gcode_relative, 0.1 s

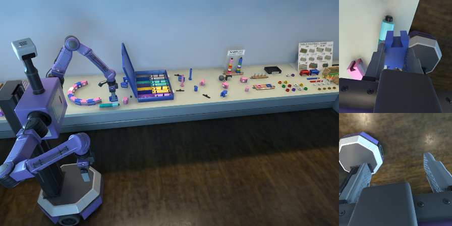R 350 -482 250, 0 0 -100, 0 -100 0, 94. L 440 348 120, 1 0 -100, 6 -100 0, 34. Base. Camera 617 -1260 1234, 14 76 -63, 99 -16 3

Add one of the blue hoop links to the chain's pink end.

T2 G91 G1 X-17.4 Y21.5 Z0.0 A-0.1 B0.0 C6.4 S24.7
